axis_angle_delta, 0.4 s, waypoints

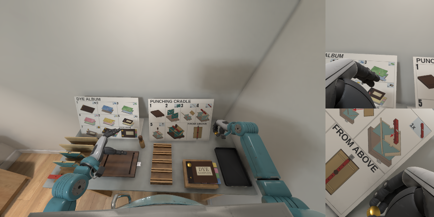R 466 -360 111, 0 -1 -100, 100 6 0, 13, tips 15 32 124, 24 60 126, 6 60 125. L 360 191 230, 49 -60 -63, -87 -39 -31, 96, tips 15 12 123, 21 -106 124, 4 -106 125. Base. Camera 100 -2 716, 70 -2 -72, -3 -100 0

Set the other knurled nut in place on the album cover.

right position: -1.2 1.0 -0.4; rotation: 0.16 0.10 0.98 3.1; gripper: 0.0; thumb: 0.1 1.1 -0.3; index: -0.1 -0.5 -0.2; middle: 0.0 -0.6 -0.2
left position: 0.0 0.0 0.0
base: 0.0 0.0 0.0
